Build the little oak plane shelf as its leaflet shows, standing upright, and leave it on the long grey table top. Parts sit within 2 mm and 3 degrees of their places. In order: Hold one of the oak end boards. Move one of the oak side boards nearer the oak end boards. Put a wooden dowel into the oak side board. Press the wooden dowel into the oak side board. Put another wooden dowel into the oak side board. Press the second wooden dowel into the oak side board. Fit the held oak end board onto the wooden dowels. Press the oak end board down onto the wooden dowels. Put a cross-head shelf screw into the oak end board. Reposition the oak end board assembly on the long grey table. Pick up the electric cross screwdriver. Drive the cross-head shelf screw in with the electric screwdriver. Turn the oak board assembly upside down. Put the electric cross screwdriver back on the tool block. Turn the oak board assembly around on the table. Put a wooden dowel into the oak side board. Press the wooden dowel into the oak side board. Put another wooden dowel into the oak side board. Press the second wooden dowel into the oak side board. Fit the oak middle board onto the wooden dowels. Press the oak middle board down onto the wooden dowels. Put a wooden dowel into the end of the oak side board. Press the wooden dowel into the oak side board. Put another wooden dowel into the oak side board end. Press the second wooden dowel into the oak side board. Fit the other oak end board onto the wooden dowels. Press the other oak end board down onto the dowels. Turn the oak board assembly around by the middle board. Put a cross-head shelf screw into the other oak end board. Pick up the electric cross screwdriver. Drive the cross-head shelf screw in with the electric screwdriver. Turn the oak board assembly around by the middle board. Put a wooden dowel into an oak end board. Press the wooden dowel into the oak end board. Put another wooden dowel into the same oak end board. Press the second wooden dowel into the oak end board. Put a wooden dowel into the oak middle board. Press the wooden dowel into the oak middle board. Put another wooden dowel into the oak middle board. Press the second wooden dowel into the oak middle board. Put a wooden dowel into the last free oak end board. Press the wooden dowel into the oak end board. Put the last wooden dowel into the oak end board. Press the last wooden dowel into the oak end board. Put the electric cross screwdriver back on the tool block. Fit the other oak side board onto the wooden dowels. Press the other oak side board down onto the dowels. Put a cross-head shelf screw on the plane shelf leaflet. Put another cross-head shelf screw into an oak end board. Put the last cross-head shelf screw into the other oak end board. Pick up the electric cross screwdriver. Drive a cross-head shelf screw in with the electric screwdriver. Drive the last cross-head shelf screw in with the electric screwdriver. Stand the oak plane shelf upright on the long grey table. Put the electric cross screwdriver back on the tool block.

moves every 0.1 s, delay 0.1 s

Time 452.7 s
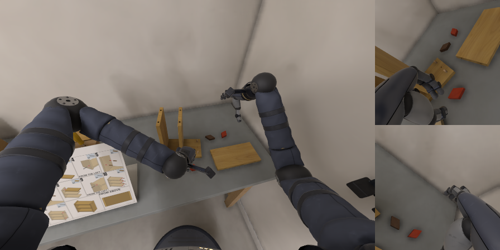C547 R551607369500600500476500597096t515464606i521630607m504630608r487631605l469625584e583606291 L499637317500600501471501404021t515471625i524436625m506435625r490460566l479461560e422559314 E500547

R507538485 L459500500499506500500e456484481
R506528489 L471501501499504500500e467492483
R503514494 L486501500e485498491
L496501500500501501500
